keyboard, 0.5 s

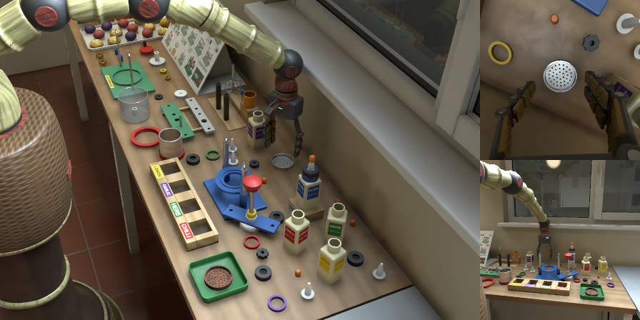R 143 1078 1362, 2 100 0, -80 1 59, 82. Base. Camera 2001, 1 64 77, 100 -1 0

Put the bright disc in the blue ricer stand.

> d3 f43 w1 i1 x22
